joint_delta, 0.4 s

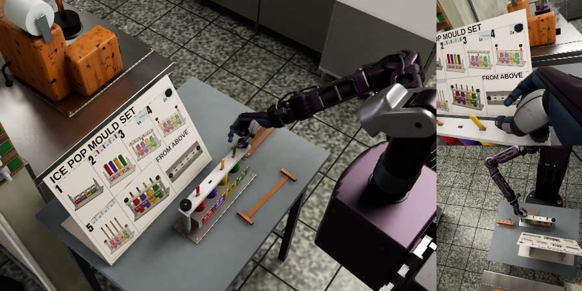R joints 67 63 -99 111 27 -7 113, 474 -98 191, -3 82 -57, 100 1 -4, 8, tips 12 25 105, 13 55 105, 6 37 62, -9 34 56, -18 33 51. Torso joints 758. Base. Camera -35 510 1220, 41 -44 -80, -72 -69 1

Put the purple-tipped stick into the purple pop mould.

R568587519555548386420501t500500500i500501500m500500499r500500500l500500499 B500500500
